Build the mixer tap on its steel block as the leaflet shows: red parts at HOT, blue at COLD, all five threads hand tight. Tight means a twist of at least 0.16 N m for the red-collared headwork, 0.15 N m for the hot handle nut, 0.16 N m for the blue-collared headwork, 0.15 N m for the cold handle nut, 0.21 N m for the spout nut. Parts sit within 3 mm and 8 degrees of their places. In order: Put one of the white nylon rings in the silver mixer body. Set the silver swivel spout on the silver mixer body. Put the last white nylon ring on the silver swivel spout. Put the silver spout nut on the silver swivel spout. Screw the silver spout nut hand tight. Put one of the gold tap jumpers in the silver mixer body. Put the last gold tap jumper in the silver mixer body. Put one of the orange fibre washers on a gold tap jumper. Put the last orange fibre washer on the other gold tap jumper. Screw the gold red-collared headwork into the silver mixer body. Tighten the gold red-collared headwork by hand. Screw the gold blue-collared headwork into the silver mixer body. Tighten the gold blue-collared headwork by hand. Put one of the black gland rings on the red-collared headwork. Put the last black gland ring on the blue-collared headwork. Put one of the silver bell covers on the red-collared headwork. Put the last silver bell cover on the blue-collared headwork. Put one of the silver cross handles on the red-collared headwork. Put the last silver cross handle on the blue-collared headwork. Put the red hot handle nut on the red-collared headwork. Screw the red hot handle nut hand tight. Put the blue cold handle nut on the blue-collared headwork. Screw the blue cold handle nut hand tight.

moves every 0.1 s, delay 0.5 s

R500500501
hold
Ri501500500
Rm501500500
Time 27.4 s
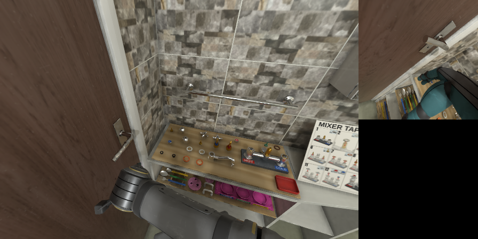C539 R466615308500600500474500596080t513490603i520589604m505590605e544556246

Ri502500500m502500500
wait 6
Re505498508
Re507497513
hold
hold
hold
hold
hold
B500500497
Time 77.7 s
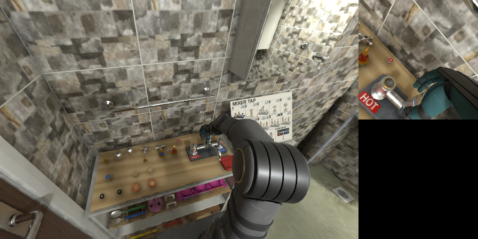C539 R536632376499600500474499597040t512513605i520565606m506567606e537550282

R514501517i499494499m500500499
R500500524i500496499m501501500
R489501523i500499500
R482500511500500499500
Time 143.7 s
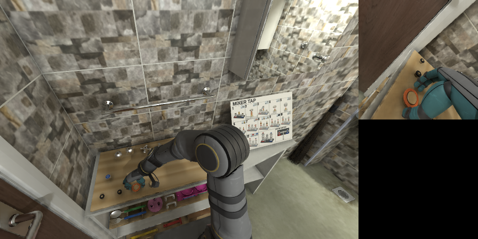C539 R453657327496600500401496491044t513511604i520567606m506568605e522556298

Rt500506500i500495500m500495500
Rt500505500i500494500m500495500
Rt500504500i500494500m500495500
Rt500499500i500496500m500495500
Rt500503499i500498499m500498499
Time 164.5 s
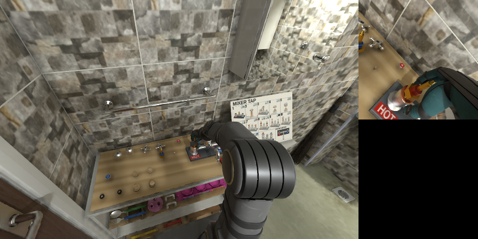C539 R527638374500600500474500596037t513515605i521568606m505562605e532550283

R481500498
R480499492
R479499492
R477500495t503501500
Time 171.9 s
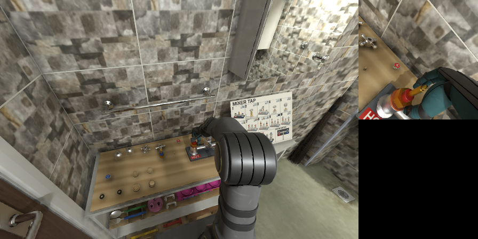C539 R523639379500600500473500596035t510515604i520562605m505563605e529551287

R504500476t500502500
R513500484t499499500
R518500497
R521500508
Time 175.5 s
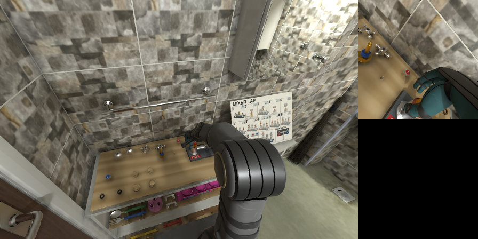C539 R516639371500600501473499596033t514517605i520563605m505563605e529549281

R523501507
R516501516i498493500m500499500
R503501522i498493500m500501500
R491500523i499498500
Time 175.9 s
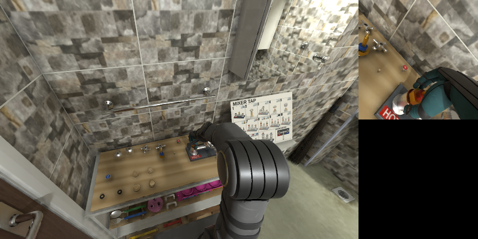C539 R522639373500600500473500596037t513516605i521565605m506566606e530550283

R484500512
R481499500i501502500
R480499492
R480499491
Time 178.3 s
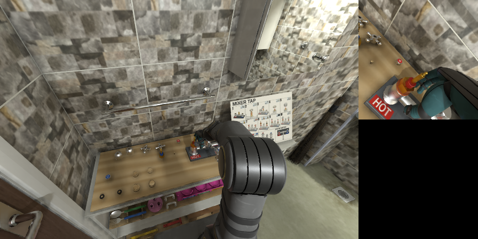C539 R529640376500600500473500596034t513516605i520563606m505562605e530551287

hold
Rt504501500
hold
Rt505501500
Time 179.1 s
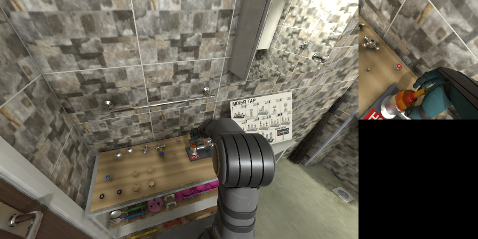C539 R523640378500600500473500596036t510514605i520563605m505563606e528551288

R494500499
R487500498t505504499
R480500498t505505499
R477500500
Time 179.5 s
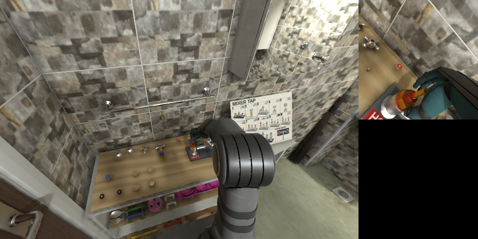C539 R523640378500600500473500596037t511514605i520563605m505563606e528551288

R480500495t504508499
R485500486t502508499
R495500478t498502500
R506499477t496498501
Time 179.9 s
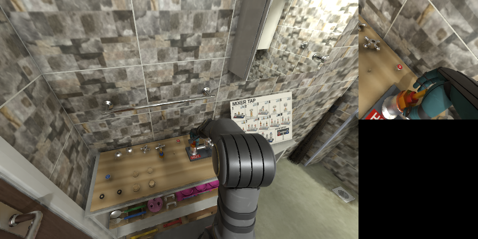C539 R520640378500600500473500596039t513511604i520563605m505563606e528551287

R515500487
R519500500t498497501
R521500509
R523500511m500498499
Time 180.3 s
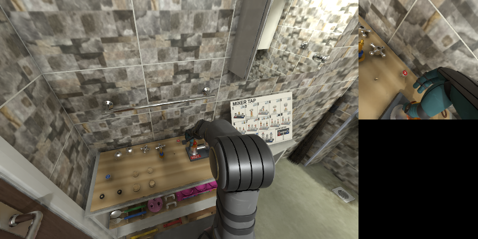C539 R515640375500600500473500596032t517519604i520563605m505563606e527550284

R526500507m499495499
R527500502
R524500506i499496500m499495499
R516501515i498493500m500499500e495505515
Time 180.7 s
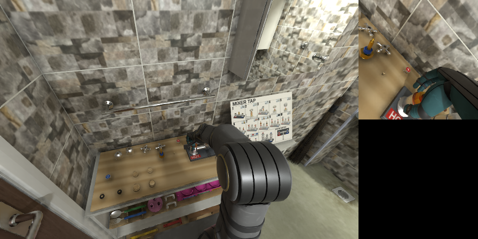C539 R518640371500600501473499596036t513516605i520563605m506566606e529550282

R504501522i498492499m500501500
R492500524i499497500
R485500514i500501500
R482499500
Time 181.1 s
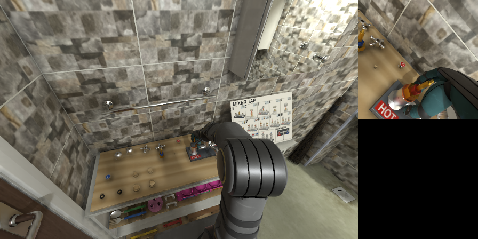C539 R526640373500600500473500596038t513515605i522569606m505563605e530550284

R484499489
R488499484
R492500486499487500500
R496500491499469500500t503501499
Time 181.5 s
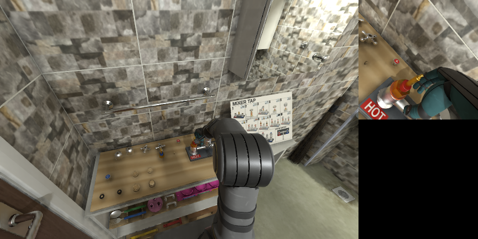C539 R526640380500600500473500596035t513515605i520562605m505563605e527552290

R500500497500453500500
R500500500500442501500
R500499502501437501500
R500499501500434501500
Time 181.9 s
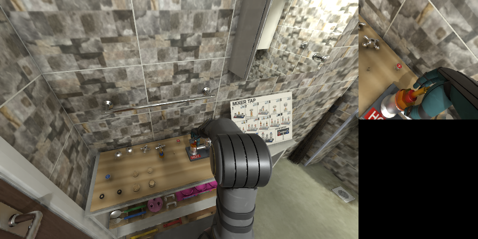C539 R522639377500600500473500596036t511514605i520563605m505563605e527551286

R501500501500443501500t500500501
R502500500499463501500
R501500500499482501500
hold
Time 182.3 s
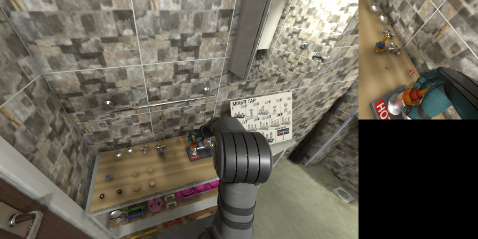C539 R522640375501600500429501570035t513516604i520563605m505563605e529554295

R500500500
hold
Rt500503500i500498500m500498500
Rt500506500i500495500m500495500
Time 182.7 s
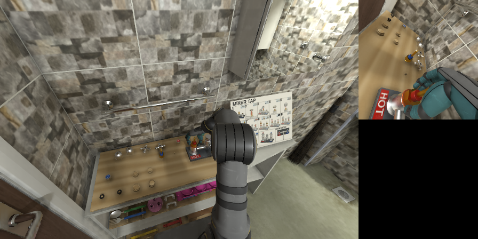C539 R522640375500600500402500520035t513515605i520563605m505563605e531560305

hold
Rt500506500i500495500m500495500
Rt500503500i500500499m500495500
Rt500501500i500499500m501500500
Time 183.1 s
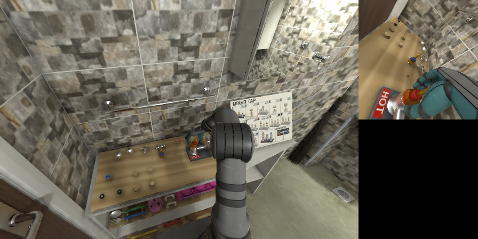C539 R522640375500600500401500517034t513516605i520563605m505563605e531560305

Rt500510497i499494499m500497499
Rt501521493i499489497m500492496
Rt503528489i498485496m499487495
R500500500500503500500t502526490
R500499500500506500500
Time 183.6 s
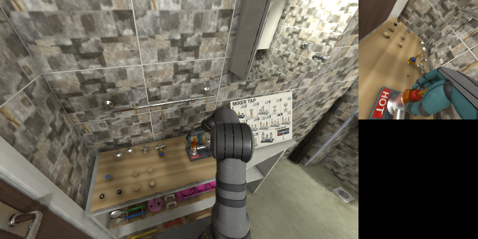C539 R522640375500600500401500517026t513520605i520560605m506558606e531560305

R500499500500511500500
R500499501500516500500t503526490
R500499501500520500500
R500499501500522500500
R501500500501522500500
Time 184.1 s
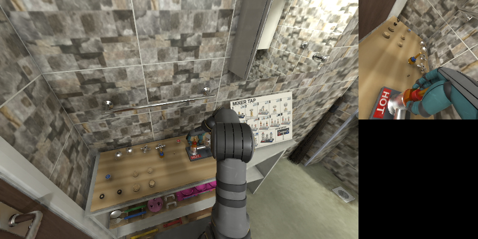C539 R522640375500600500402500519022t513523604i520559605m505557605e531559305

R501500501501523500500
R501499501500523500500
R501499501500523500500
R501499501500523500500
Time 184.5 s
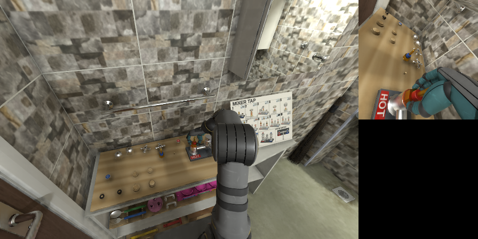C539 R522640375500600500408500538022t512523604i520558605m505557605e531557301

R501499501500522500500t507526490m499486494
R501500501500518500500
R501500501500514500500t510526490
R502499501500511500500
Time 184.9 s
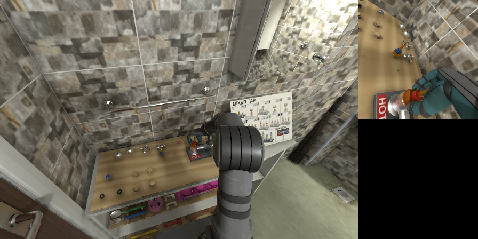C539 R522640375500600500420500560022t510523604i520558605m505558605e530554296

R502499501500509500500
R502499501500509500500
R502499501500508500500t512526490
R502499501500508499500
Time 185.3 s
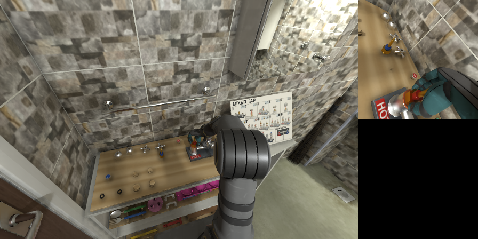C539 R522640375499600500435500576022t508523604i520557605m506558605e530552292

R502499501500508499500
R500500500500498500500
hold
hold
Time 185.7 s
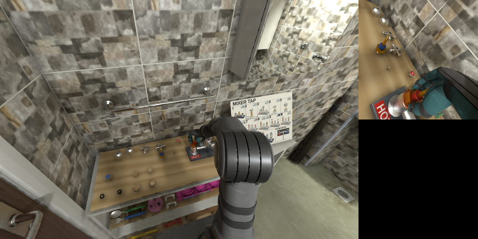C539 R522640375499600500443499582022t508523604i520557605m506558605e530552290

Rt510526489i498487496m500490496
hold
R500500500500500500500
hold
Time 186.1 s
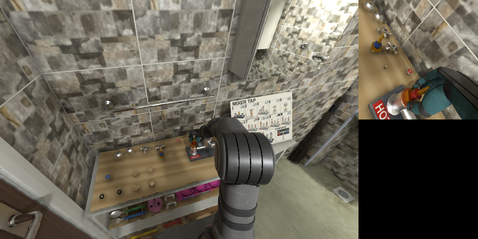C539 R522640375500600501443499582020t511523604i520557605m504555604e529552289

hold
hold
R500500500
hold
hold
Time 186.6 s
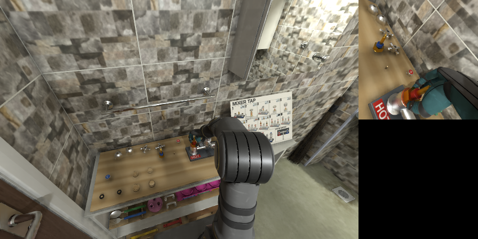C539 R522640375500600501443499582019t512524604i520558605m504555604e529552290

Rt508524490i497485495
hold
R498500500t505514496i499491498m501495498
R497499499499499500500t501501500i500499500m500499500
R495499498499498500500t500499500i500501500m500501500
R495499498499497500500t500499500i500502500m500502500
R496500498500495500500t501499500i500502500m500502500
R497500498500492501500t501499500i500503500m500502500
R498500499500484501500t501494500i500505500m501506500
R498500499499470500500t501493499i500503500m501507500
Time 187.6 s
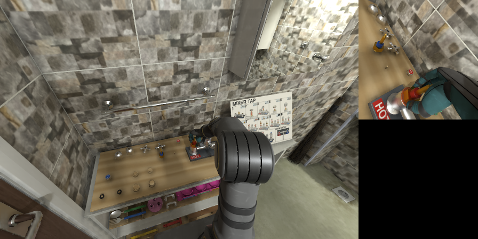C539 R522640375499600500442499582021t512523604i520559605m504555604e529552290

R500500500500458500500t501494500i500501500m502506500
R500500500500451500500t500498500i500499500m501501500
R501500500500456500500t500501500
R501500500500471500500
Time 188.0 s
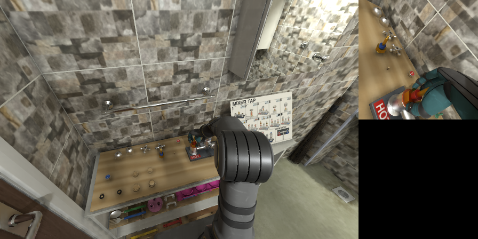C539 R521640375499600500437499578028t512520605i520562605m503559605e530552291

hold
hold
hold
hold
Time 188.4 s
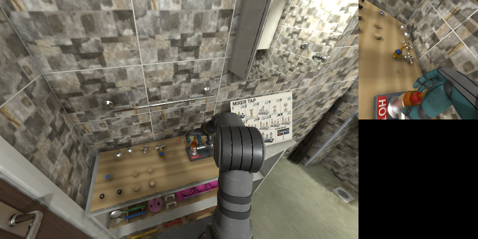C539 R521639375500600500409500542037t513514604i520564605m505565605e531557301

Rt500502500i500498500m500499500
Rt500504500i500495500m500496500
Rt500504500i500495500
Rt500501500i500495500m500496500
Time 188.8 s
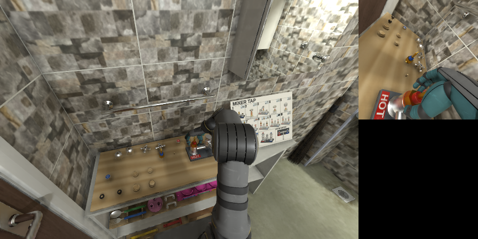C539 R521640375500600500403500525035t513515604i520563605m505564605e532558303

Rt499498500i500495500m500496500
Ri500495500m500496500
Ri500495500m500496500
Ri500494500m500501500
Rt500504500i499498500m500499500
Rt501514498i498494498m500494498
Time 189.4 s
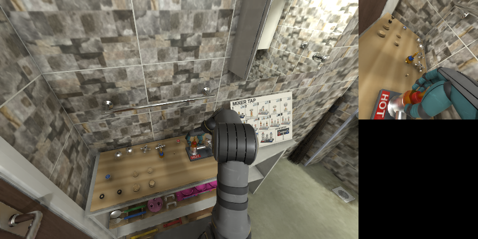C539 R521640375500600500403500525028t513517604i520557605m505559605e531558303

Rt502521495i498491496m500491497
Rt501518495
Rt501519495i499488496m500490497
R500500501500502500500t501520494i498487496m500489496
R501500501500506500500t501523493i497486495m500487495
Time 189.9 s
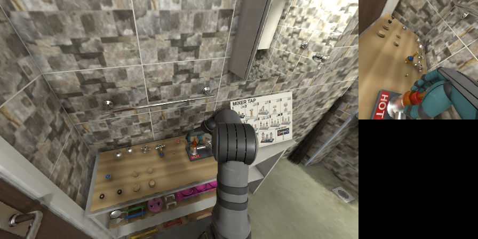C539 R521639375500600500403500525025t513518604i520553606m505557605e532558303

R501500501500511500500t501526492i497486495m499487495
R502500501500516500500t501526491
R502500501500519500500
R502500502500521500500
R502500502500522500500
R502500503500523500500
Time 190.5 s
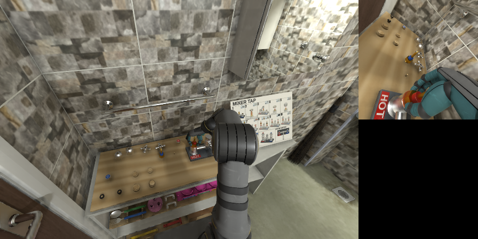C539 R521640375500600500405500530021t513520604i520552605m506556605e531558302

R503500503500523500500
R501500501500499500500t508524492m500485494
R501500501
hold
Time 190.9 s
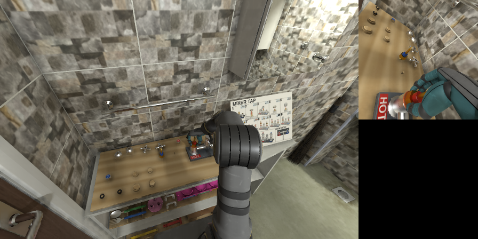C539 R521640375499600500412500547020t510521604i521551605m505556605e531555298

hold
R501500501500499500500t508524491
hold
hold
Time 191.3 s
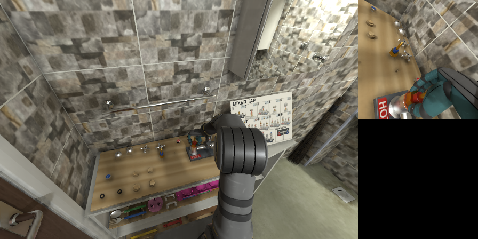C539 R521640375499600500419500559019t508521604i521550605m506556605e531554296

R501500501500503500500
R501500501500507500500t508524492
R501500501500511500500
R501500501500514500500
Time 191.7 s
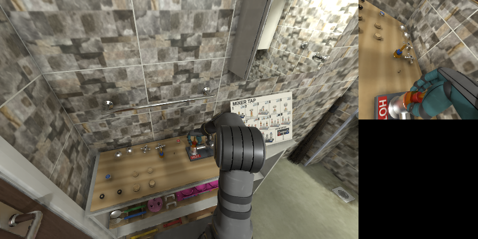C539 R521640375499600500416499554019t510521604i521550605m506556605e531555297

R502500501500516500500
R502500501500516500500
R502500501500512500500t508524492m498484493
hold
hold
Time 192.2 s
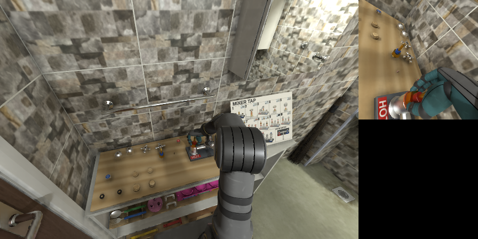C539 R521640375499600500420499560018t511522604i521550605m506556605e531554295

R501500501500500500500t510524491i497490496
hold
R501500501
hold
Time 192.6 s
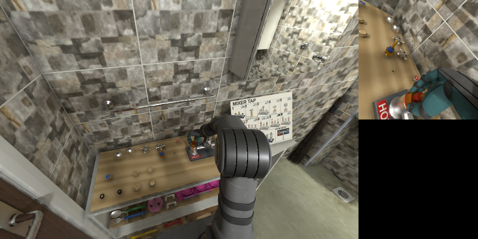C539 R521640374499600500430499571018t510522604i521549605m506556605e530553292

hold
Rt511523492i498491496
Rt506511497i499496498m500492497
R501499501t499500500i500501500m500499500
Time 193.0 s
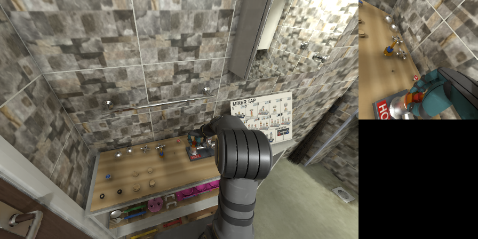C539 R521640374499600500430499571018t510522604i520548605m505556605e530553292

Rt499499500m500501500
R502498501t500499500i500502500m500501500
R502497501t500499500i500502500m500502500
R501496501t500497500i500503500m500503500
R501492501t501492500i500514500m500509499
R500486501t502492500i499517499
R500476500t502495501i499515500m500505500
R499467500500499500500i499505500m500501500
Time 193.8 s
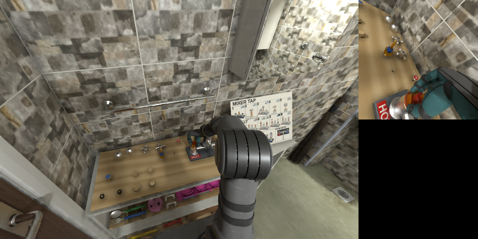C539 R521639374499600500430499572023t510519604i521552605m505559606e530552292

R491466499500494500500t501500500i500499500
R482472499500488500500
R472484498500482500500
R466496498499479500500
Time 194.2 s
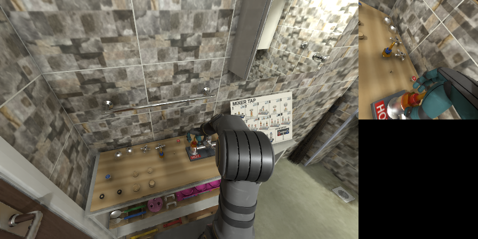C539 R521635374499600500430499572042t511512604i520568605m505567605e530552290

R464504497499477500500
R462507497500476500500
R462508497500476500500
R462509497500476500500
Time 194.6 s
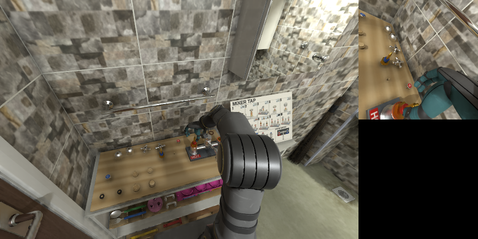C539 R514625374499600500421499561042t512512604i520567605m505567605e530551287

R463510497500476500500
R463511497500475500500
R463513497500475500500
R464515497500476500500
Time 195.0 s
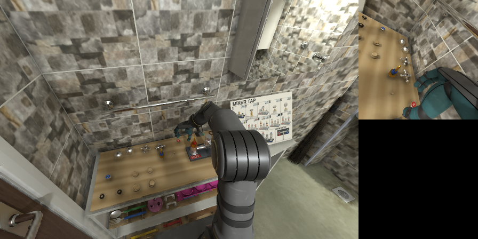C539 R504627373499600500409500541042t512512604i520567605m505567605e528553292

R466518497500476501500
R469521498500476501500
R476527498501477501500
R483531499501480500500
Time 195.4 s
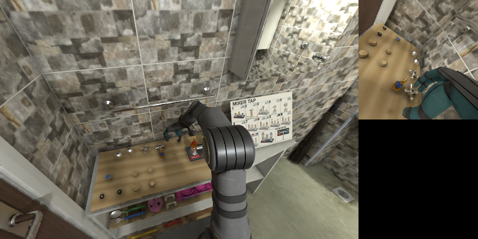C539 R491631372500600499401500514042t512512604i520567605m505567605e525556299

R491530499500487500500
R496526500500493500500
R499517500
hold
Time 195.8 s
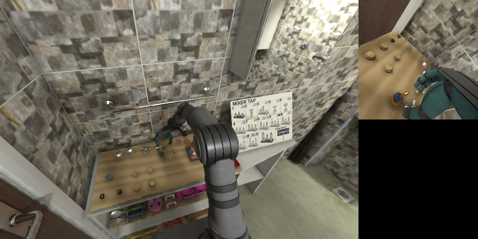C539 R481638371500600499401500487042t512512604i520567605m505567605e521562307

hold
hold
R501500500
hold
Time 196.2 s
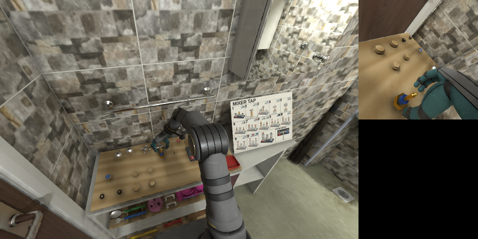C539 R478647371500600500403500475042t512512604i520567605m505567605e520567312

R501503499
R500508499
R500514498500499500500
R500519499
R500520499
R500517499
